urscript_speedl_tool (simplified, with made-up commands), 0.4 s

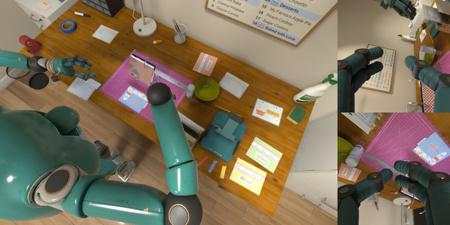R -34 649 295, 0 94 35, -98 7 -17, 2, tips 0 -10 143, 12 8 145, -12 9 145. L -346 592 411, 99 -2 -16, -2 98 -20, 30, tips 0 24 145, 12 -23 147, -12 -23 146. Base. Camera 948, -1 94 35, 100 1 0

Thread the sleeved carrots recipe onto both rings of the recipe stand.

right: speedl(in_tool([0.130, -0.105, -0.048, -0.03, 0.16, -0.90]), a=5)
right: rq_move(231)
right: set_thumb([0.000, 0.005, 0.001])
right: set_index([0.000, 0.000, 0.000])
right: set_middle([0.000, 0.003, 0.001])
left: speedl(in_tool([0.026, 0.009, -0.010, -0.40, 0.26, 0.18]), a=5)
left: rq_move(194)
left: set_thumb([0.000, 0.000, 0.000])
left: set_index([0.000, 0.000, 0.000])
left: set_middle([0.000, 0.000, 0.000])
set_base([0.000, 0.000, 0.000])
